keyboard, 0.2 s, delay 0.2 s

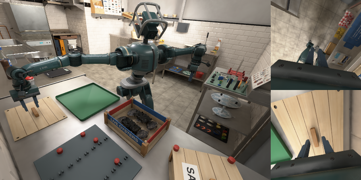R -555 482 547, 0 100 -1, -66 -1 -75, 40. L 458 377 859, 0 100 0, -49 0 -87, 14. Base. Camera 543, 4 51 86, 100 -8 0

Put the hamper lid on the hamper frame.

R> d1 f15 w1 x10
